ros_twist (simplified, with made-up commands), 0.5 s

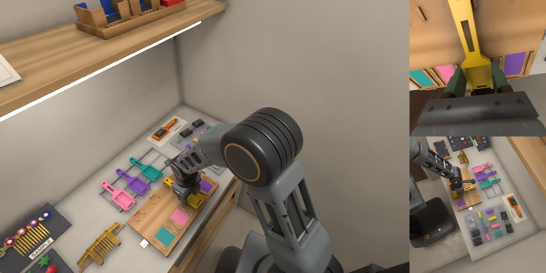R 424 -132 65, 1 -1 -100, -14 -99 1, 51. Base. Camera 210 162 759, 30 -61 -73, -89 -45 1

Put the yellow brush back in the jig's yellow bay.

twist: {linear: {x: 0.000, y: 0.000, z: -0.010}, angular: {x: 0.00, y: 0.00, z: 0.00}}
gripper: {position: 0.041}
cmd_vel: {linear: {x: 0.000, y: 0.000}, angular: {z: 0.000}}
